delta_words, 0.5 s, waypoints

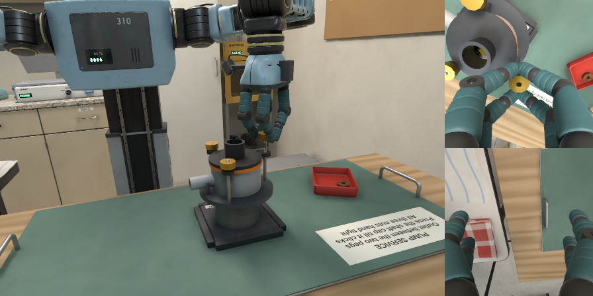R -459 79 423, 0 100 0, 99 0 17, 112, tips 19 -66 131, 19 66 131, -19 66 131, -19 -66 131. L 70 144 493, 0 100 0, 66 0 75, 0, tips 19 5 130, 19 -6 131, -19 -6 131, -19 5 131. Base. Camera 322, -1 33 94, 100 4 0

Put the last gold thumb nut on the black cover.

R right 0 L down 8 ccw 2t500490495i500515493m500516492r500484492 B500500500
